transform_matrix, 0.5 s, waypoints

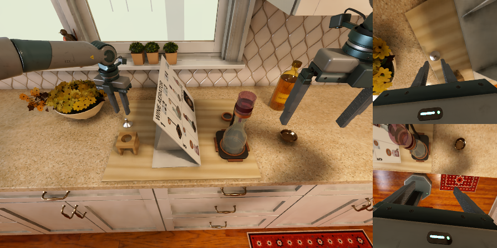R 461 -289 324, 0 0 -100, 0 -100 0, 128. L 706 324 105, -2 0 -100, -18 -98 0, 40. Base. Camera 138 5 626, 69 4 -72, 6 -100 0
right matrix: 1.000 -0.001 -0.003 0.461 -0.001 -1.000 0.001 -0.289 -0.003 -0.001 -1.000 0.324; gripper: 0.128
left matrix: 0.984 -0.178 -0.015 0.706 -0.178 -0.984 -0.001 0.324 -0.015 0.004 -1.000 0.105; gripper: 0.040
base: 0.000 0.000 0.000

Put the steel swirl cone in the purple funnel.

right matrix: 1.000 -0.001 -0.002 0.461 -0.001 -1.000 0.003 -0.289 -0.002 -0.003 -1.000 0.324
left matrix: 0.985 -0.175 -0.007 0.708 -0.175 -0.985 0.003 0.321 -0.007 -0.002 -1.000 0.049
